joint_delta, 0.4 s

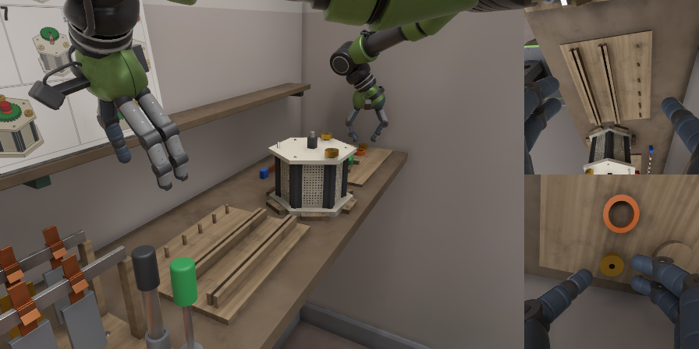R joints 15 20 46 -25 -96 -34, 477 -377 48, 4 -4 -100, 91 41 3, 37, tips 0 -27 145, 12 27 146, -12 26 146. L joints 36 4 94 36 -76 138, 475 401 202, -3 -21 -98, 99 -14 0, 99, tips 0 59 146, 12 -58 147, -12 -57 147. Torso joints 842. Base. Camera 102 666 351, 55 -75 -36, -81 -58 -3

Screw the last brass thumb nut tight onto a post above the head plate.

R499511467501520511494t500505500i500496500m500495500 L500500500500500500501t500500500i500500500m500500500 B500500500
